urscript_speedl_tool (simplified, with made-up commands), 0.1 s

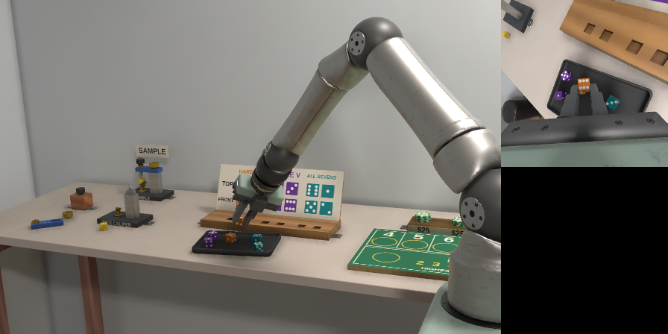R -46 511 1561, -45 79 43, 89 38 23, 17. Base. Camera 1374, -1 24 97, 100 5 0

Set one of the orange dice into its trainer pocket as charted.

speedl(in_tool([0.078, -0.014, 0.038, 0.11, -0.02, 1.42]), a=5)
rq_move(255)
set_base([0.000, 0.000, 0.00])
